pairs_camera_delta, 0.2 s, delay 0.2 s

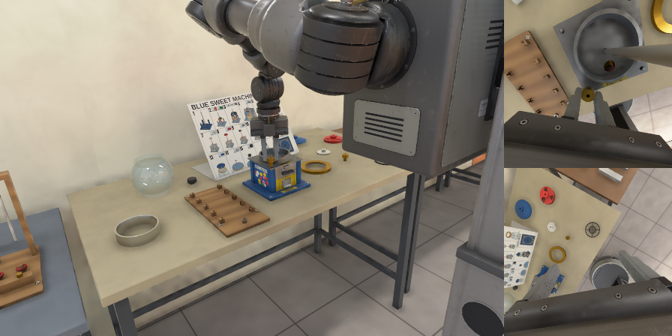R 480 -352 1092, 3 83 55, 96 12 -23, 110. L 57 -36 1038, 7 92 38, 100 -5 -6, 23. Base. Camera 497, -7 -92 -37

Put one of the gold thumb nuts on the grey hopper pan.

R: position x=+0 y=+0 z=+0 | L: position x=+0 y=+1 z=+1 rotation rx=-0.3 ry=-3.1 rz=-1.3 grip=+15 | base forward=+0 left=+0 turn_left=+0.0
